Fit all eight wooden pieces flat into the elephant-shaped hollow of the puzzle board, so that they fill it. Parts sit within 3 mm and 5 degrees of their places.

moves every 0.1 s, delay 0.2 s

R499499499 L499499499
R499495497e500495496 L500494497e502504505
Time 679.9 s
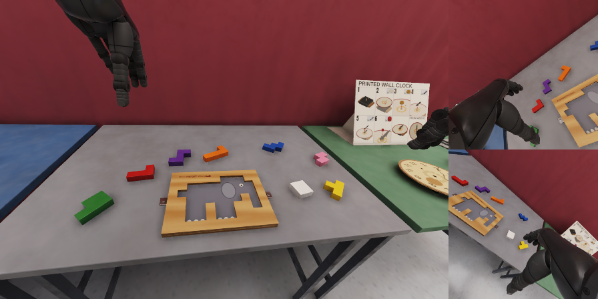C533 R579524289500600500481500598096t515488623i521606624m504606625r487607622l472604602e636524233 L464519327500600500519500402096t515512623i521394624m504394625r487393622l472396602e415507256 E489513

R500486495501500500500e500483488 L500484495501500500500e505506511
R500475494e500470481 L500474494e509503513
R500470496e499462480 L499470495501500500500e514499512
R499472498e498461482 L499473498e517498511
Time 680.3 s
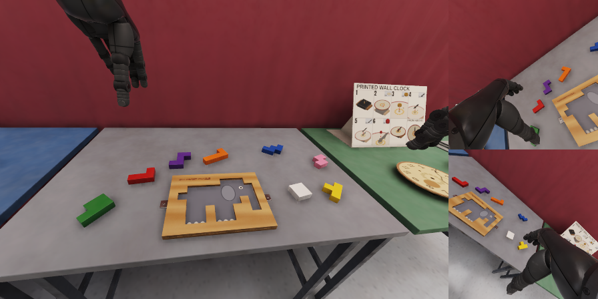C532 R578525291500600501480499598096t515488623i521606624m504606625r487607622l472604602e636523232 L463519329500600501519501402096t515512623i521394624m504394625r487393622l472396602e416513262 E489513

R499478502e499464484 L499480502e517500510
R499486504e501468487 L498488504499500500500e515502508
R499495504499500500500e501480492 L498498504e512508508
R498500501 L498503502499500500500e507509506
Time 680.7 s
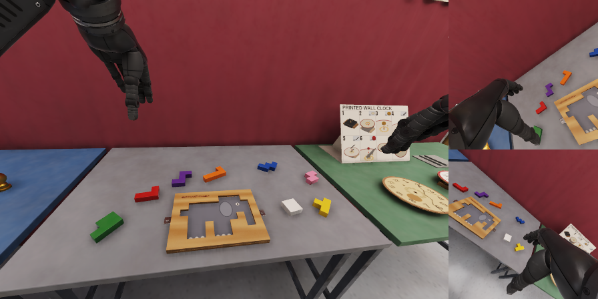C528 R576529301500600500480500598096t515488623i521606624m504606625r487607622l472604602e634522235 L461524338500600501520501402096t515512623i521394624m504394625r487393622l472396602e420527274 E489513

hold
hold
hold
hold
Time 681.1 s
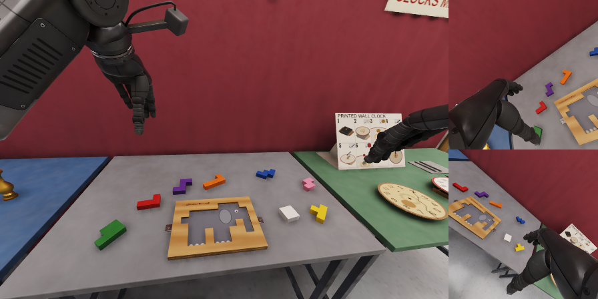C527 R575532303500600499480501598096t515488623i521606624m504606625r487607622l472604602e633523236 L460528340500600499520499402096t515512623i521394624m504394625r487393622l472396602e421532277 E489513

B500498500
B501494500
B502487500
B503479500
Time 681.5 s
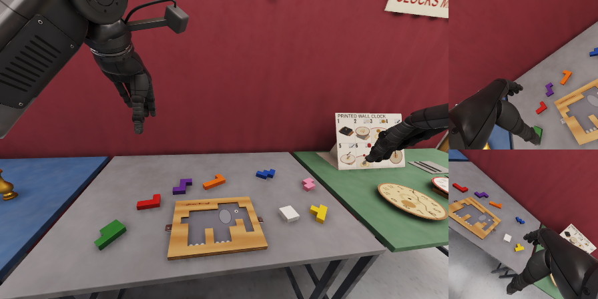C527 R576532303500600500480500598096t515488623i521606624m504606625r487607622l472604602e634523236 L460527340500600500520500402096t515512623i521394624m504394625r487393622l472396602e422532278 E489513

B505471500
B506465500
B506459500
B507454501
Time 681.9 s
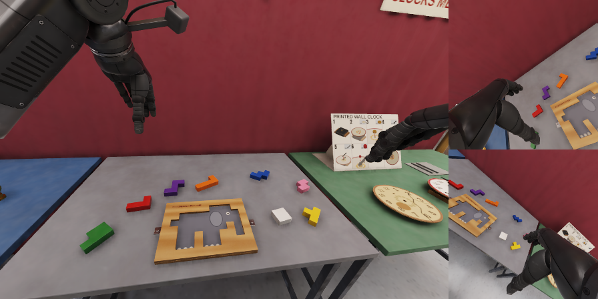C527 R576532303500600500480500598096t515488623i521606624m504606625r487607622l472604602e634523236 L460527340500600500520500402096t515512623i521394624m504394625r487393622l472396602e422532277 E489513

B508450501
L500498499 B509445500
B509442500
B510438500
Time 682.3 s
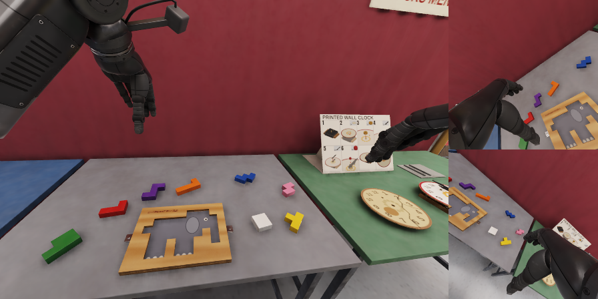C527 R576532303500600500480500598096t515488623i521606624m504606625r487607622l472604602e634523236 L460527340500600500520500402096t515512623i521394624m504394625r487393622l472396602e422532277 E489513

B510437501
B511434501
B511434500
B510436500
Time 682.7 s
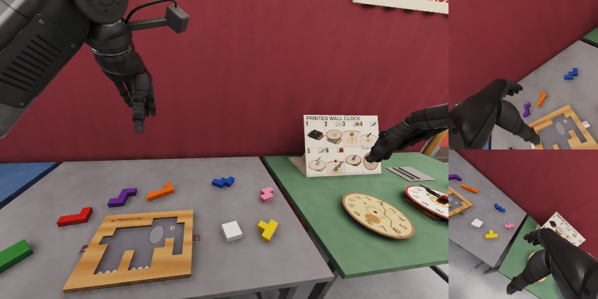C527 R576532303500600500480500598096t515488623i521606624m504606625r487607622l472604602e634523236 L460527340500600500520500402096t515512623i521394624m504394625r487393622l472396602e422532277 E489513

B510438500
B510439501
B509441500
B508445500
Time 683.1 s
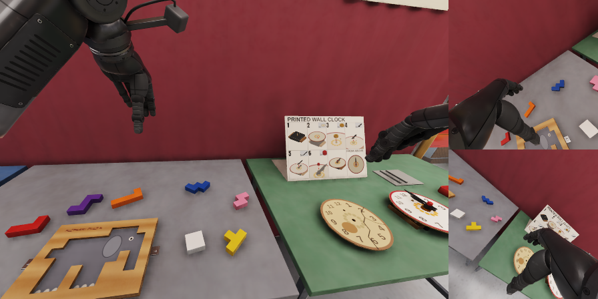C527 R575532303500600500480500598096t515488623i521606624m504606625r487607622l472604602e633523236 L460527340500600500520500402096t515512623i521394624m504394625r487393622l472396602e421532277 E489513

B508450500
B508455501
B506461501
B505467500
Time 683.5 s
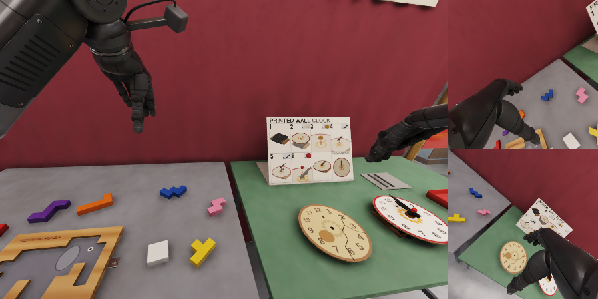C527 R575532303499600500480500598096t515488623i521606624m504606625r487607622l472604602e632522236 L460527340500600500520500402096t515512623i521394624m504394625r487393622l472396602e420532277 E489513

B504474500
B503481500
B502487500
hold
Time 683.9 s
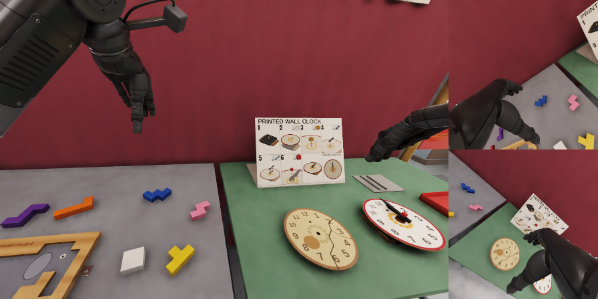C527 R575532303499600500480500598096t515488623i521606624m504606625r487607622l472604602e632522235 L460527340500600500520500402096t515512623i521394624m504394625r487393622l472396602e420532277 E489513

hold
hold
hold
hold
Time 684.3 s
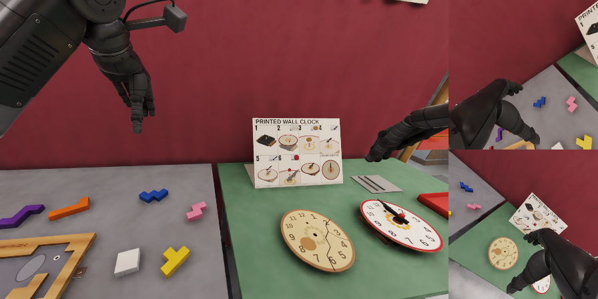C527 R575532303500600500480500598096t515488623i521606624m504606625r487607622l472604602e633522236 L460527340500600500520500402096t515512623i521394624m504394625r487393622l472396602e421532277 E489513

E501501
L499499499 E517512
E545532
E576554
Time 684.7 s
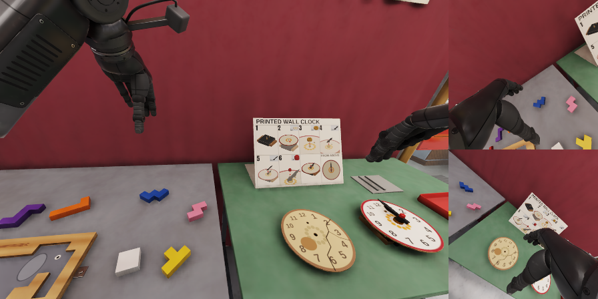C528 R577532302500600500481500598096t515488623i521606624m504606625r487607622l472604602e633523234 L462527341500600500518500402096t515512623i521394624m504394625r487393622l472396602e422531278 E489514

E595567
E593566
E569549
hold
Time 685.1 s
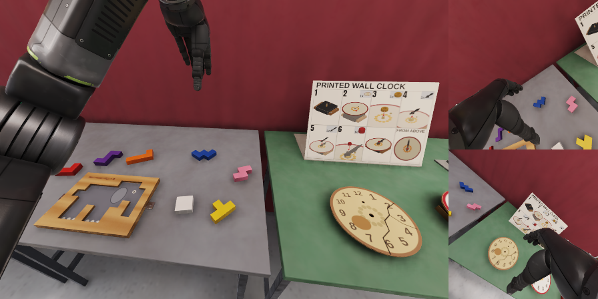C542 R598527275500600500515500599096t515488623i521606624m504606625r487607622l472604602e629517192 L503522351500600500484500401096t515512623i521394624m504394625r487393622l472396602e445526305 E510528

hold
hold
hold
hold
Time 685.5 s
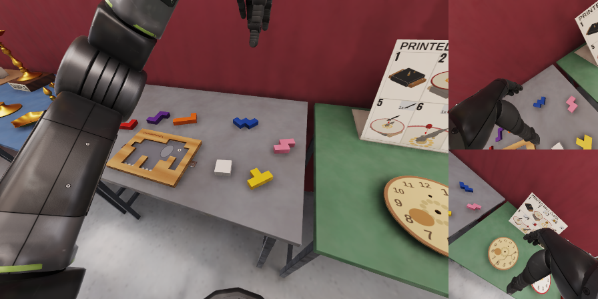C547 R603525264500600500528500596096t515488623i521606624m504606625r487607622l472604602e624516178 L519521351500600500472500404096t515512623i521394624m504394625r487393622l472396602e455525313 E517533

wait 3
Li501500500r500511501l500502501
Li502500500m501500500r500542494l502524507
Li502500500m502500500r502563467l506554496
Lr503548448l507560467
Ll504536455
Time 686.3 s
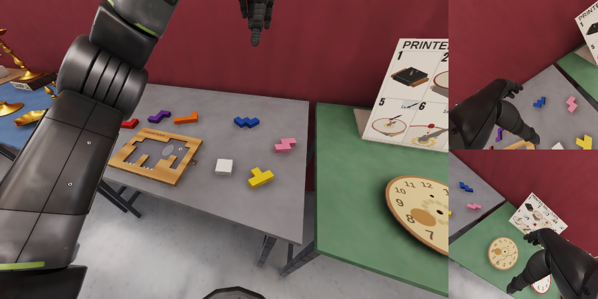C547 R603525264500600500528500596096t515488623i521606624m504606625r487607622l472604602e623516178 L519521351500600500472500404096t515512623i523395624m505394625r487426619l473413608e455525313 E517533

Ll501509467
Ll500499486
Li500502501r500500495l501499494
L497505502500498500500t500494501i500509501m500506500
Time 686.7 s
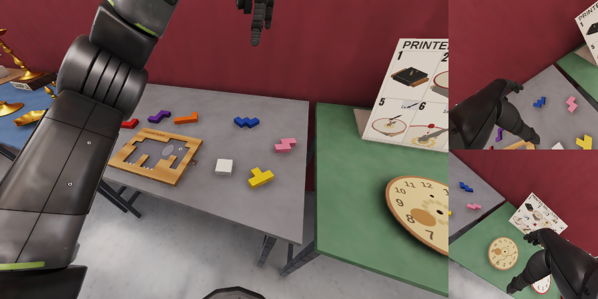C547 R603525264500600500528500596096t515488623i521606624m504606625r487607622l472604602e623516178 L519521351500600500472500404096t515512623i523394624m506394625r490460570l478462564e455525313 E517533

L496516508500494500500t500489501i500514501m500512500e492503502
L495531516500489500500t500488501i501512500m500512500e485505503
L493544523500485500500t500488500i501509500m500512500e481505503
L492553527500482499500t500495500i500504500m500505500e486514505
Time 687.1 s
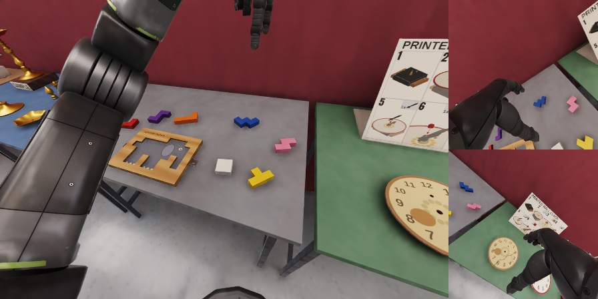C547 R603525264500600500528500596096t515488623i521606624m504606625r487607622l472604602e623516178 L518525353500600500477500403084t515504624i523407626m506403625r490460566l479461559e452526314 E517533

L492555529500481499500t500494500i500503500m500505500e494522506
L492555529500481500500t500495500m500502500e501526506
L492555528501481500500t500487500i500505500m500506500r500499498l500499498e505527506
L492555528501480500500t500497500i500501500m500502500r500499500l500499500e507527504
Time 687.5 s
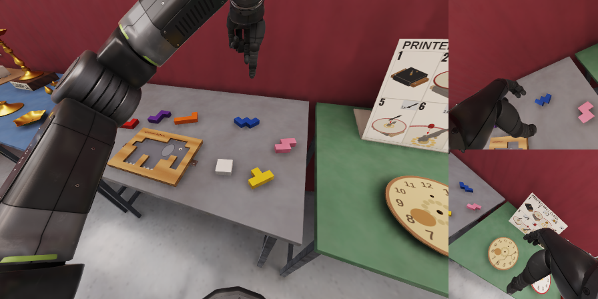C547 R604525264500600500528500596096t515488623i521606624m504606625r487607622l472604602e624516178 L516546364500600499501499400067t515494624i524413626m506412625r490460566l479461559e449534316 E517533

L492555528501480500500t500503500i500499500r500500501l500500501e511526503
L492555528500481500500e515525502
L492555528500481500500e518525500
L493553526501482500500e521523499
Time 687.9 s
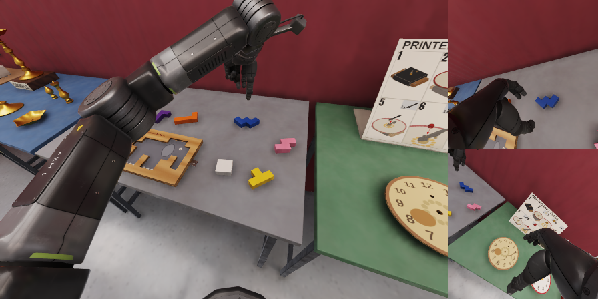C547 R604525264500600500528500596096t515488623i521606624m504606625r487607622l472604602e624516177 L513569376500600500529500404061t515491624i524414626m506414625r490460566l479461559e453544317 E517533

L494551523501483500500e523521497
L495541515501486500500
L497528508501490500500
L498516503501495500500
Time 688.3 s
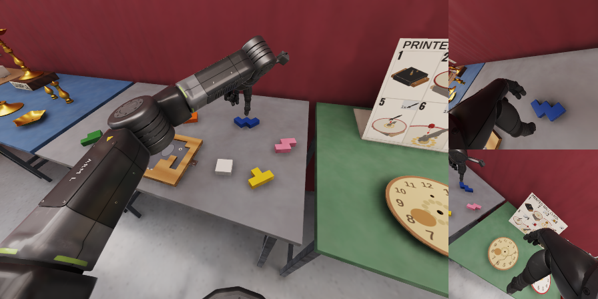C547 R603525264500600500528500596096t515488623i521606624m504606625r487607622l472604602e623516177 L510591386500600499551499414063t515492624i524414626m506414625r490460567l479461560e461552316 E517533

L498510500
L498506499
L499503500
L499501500
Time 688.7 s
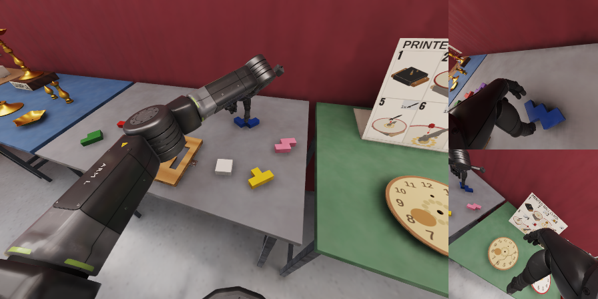C547 R603525264500600500528500596096t515488623i521606624m504606625r487607622l472604602e623516177 L510598387500600500557500418063t515492624i524414626m506414625r490460567l479461560e462555316 E517533

hold
hold
hold
hold
